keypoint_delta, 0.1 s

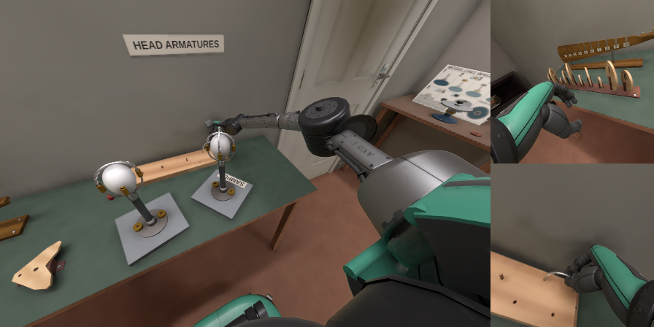R -131 468 633, -35 93 8, -38 -22 90, 1, tips 15 36 125, 23 51 126, 6 54 125, -9 40 62, -21 39 57. L -619 445 -143, -15 92 37, 92 27 -29, 35, tips 15 -22 124, 24 -72 125, 6 -72 126, -10 -40 66, -22 -39 60. Base. Head -27 38. Camera 547, 4 69 72, 100 -5 0

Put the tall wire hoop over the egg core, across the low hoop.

R500490500498500504501502496t501507498i500500499r500500500l500500500 L500500500496499502504501499t500500500i500500500r500500500l501500499 B500500500
